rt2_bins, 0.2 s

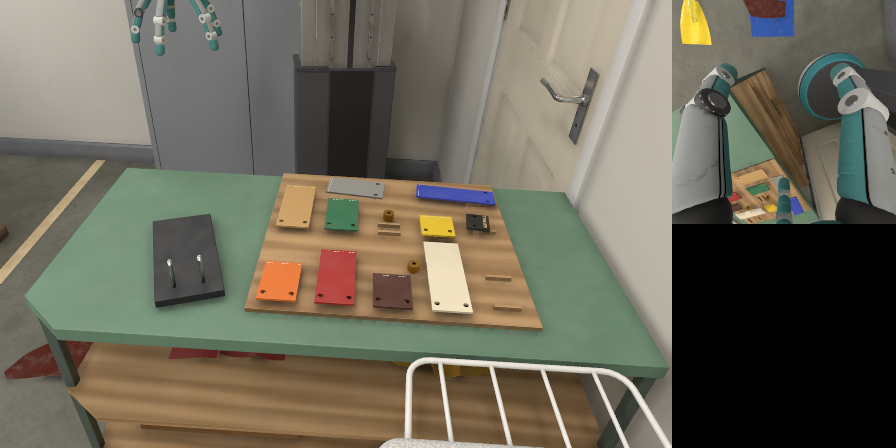R 258 -402 232, 0 0 -100, 0 100 0, 158, tips 0 -90 147, 85 -28 147, 53 73 147, -53 73 147, -85 -28 147. Base. Camera 1398 -219 540, -81 12 -57, 12 99 3

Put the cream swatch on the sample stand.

0 129 127 127 128 128 128 0 128 128 128 128 128 128 128 128 128 128 128 128 128 128 128 155 95 128
